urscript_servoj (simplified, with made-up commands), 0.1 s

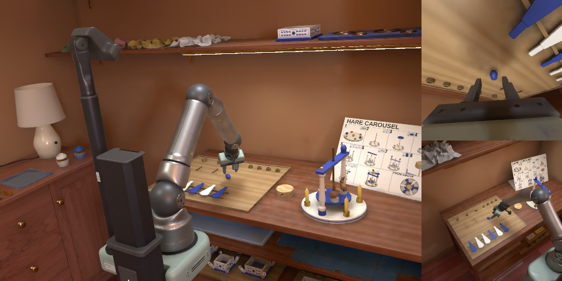R joints -3 39 2 101 56 22 92, 657 125 849, 40 36 -84, -69 73 -1, 46. Torso joints 470. Camera -850 -786 1594, 79 53 -32, 52 -85 -10
servoj([-0.0578, 0.6876, 0.0338, 1.7623, 0.9719, 0.3836, 1.5987])
rq_move(149)
set_torso([0.470])

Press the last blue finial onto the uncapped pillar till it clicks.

servoj([-0.0319, 0.6937, 0.0734, 1.7698, 1.0118, 0.3627, 1.5660])
